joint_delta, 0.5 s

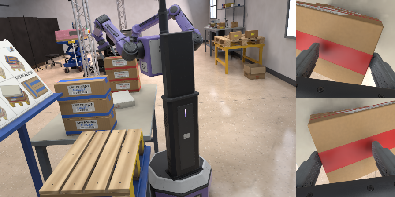R joints 142 -2 50 87 -10 -56 94, 487 103 303, 14 31 -94, 41 85 34, 94. L joints 140 20 11 71 24 -96 2, 564 265 303, -15 -32 -94, 41 84 -35, 94. Torso joints 714. Base. Camera -1355 713 565, 88 -35 -32, -39 -91 -9

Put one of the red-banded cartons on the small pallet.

R524517519491514494498500 L529499515490543435545500 B500500500
